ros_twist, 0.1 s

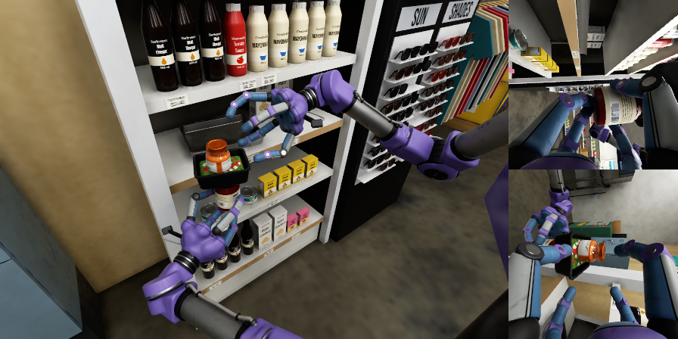R 609 -164 1133, 54 80 -27, 71 -25 66, 111, tips 0 -66 179, 65 0 179, 0 65 179, -65 0 179. L 640 -98 935, 0 -99 14, 71 10 70, 47, tips 0 56 178, 10 -1 177, 0 -11 177, -55 -3 178. Camera 317 336 1446, 38 -71 -59, -89 -46 -2

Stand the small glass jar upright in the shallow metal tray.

right_twist: {linear: {x: -0.019, y: 0.082, z: 0.078}, angular: {x: -0.02, y: -0.10, z: -0.57}}
right_gripper: {position: 0.112}
right_thumb: {thumb_x: 0.000, thumb_y: 0.000, thumb_z: 0.000}
right_index: {index_x: 0.000, index_y: 0.000, index_z: 0.000}
right_middle: {middle_x: 0.000, middle_y: 0.000, middle_z: 0.000}
right_ring: {ring_x: 0.000, ring_y: 0.000, ring_z: 0.000}
left_twist: {linear: {x: 0.000, y: -0.001, z: 0.000}, angular: {x: 0.00, y: 0.00, z: 0.00}}
left_gripper: {position: 0.032}
left_thumb: {thumb_x: 0.000, thumb_y: 0.000, thumb_z: 0.000}
left_index: {index_x: 0.000, index_y: 0.000, index_z: -0.010}
left_middle: {middle_x: 0.000, middle_y: 0.010, middle_z: -0.020}
left_ring: {ring_x: 0.000, ring_y: 0.000, ring_z: 0.000}
